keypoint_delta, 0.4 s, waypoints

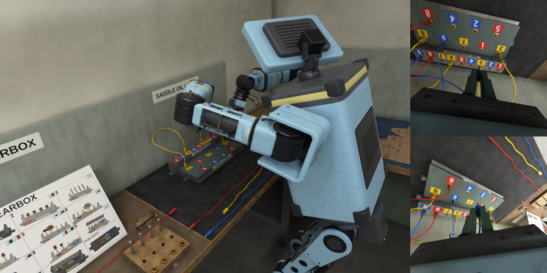R 94 537 1243, -36 91 -20, 12 -16 -98, 11. L -75 538 1197, -23 96 19, -67 -2 -74, 11. Base. Camera 760, -3 44 90, 100 8 0

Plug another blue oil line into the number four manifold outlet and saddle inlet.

R483554509477488502473493523 L483543547486488526470487512 B500500500
